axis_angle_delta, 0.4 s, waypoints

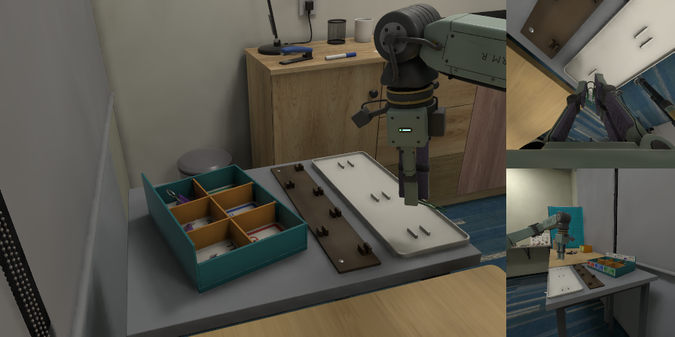R 602 -23 90, -10 9 -99, -69 -72 0, 13. Base. Camera 991 464 441, -23 -86 -46, -96 28 -5

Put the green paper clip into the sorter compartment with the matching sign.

position: 8.3 -7.2 0.9; rotation: 0.02 -0.01 -1.00 25.0; gripper: 0.0
base: 0.0 0.0 0.0
